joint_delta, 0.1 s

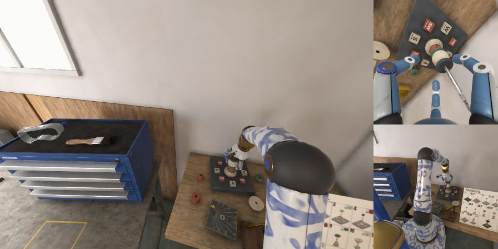R joints -8 24 -8 98 8 41 -13, 601 21 203, 31 4 -95, 94 14 32, 75, tips 0 -46 147, 40 23 147, -39 23 147. Torso joints 574. Base. Camera 27 171 771, 82 19 -53, 23 -97 0

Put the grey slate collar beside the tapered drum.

R500527496466499501511501t500500500i500500500m500500500 B500500500
